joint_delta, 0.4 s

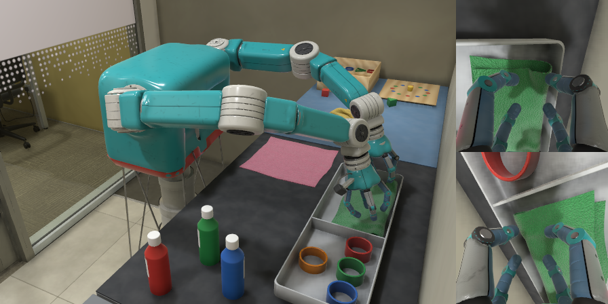R joints 102 30 -106 65 -85 57 129, 638 -120 863, 35 -4 -93, -30 94 -15, 49, tips 0 -32 123, 30 0 124, 0 30 124, -30 0 123. L joints 98 21 -98 50 -85 60 92, 656 69 859, 34 -3 -94, 72 65 24, 49, tips 0 32 123, 31 0 123, 0 -31 123, -31 0 123. Torso joints 371. Base. Camera 630 -990 1465, -35 81 -47, 92 39 -2

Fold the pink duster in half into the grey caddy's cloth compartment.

R552527531584556573505504t500498500i503500500m500503500r498500500 L554610495678549549545504t500501500i502500500m500498500r498500500 B500500500
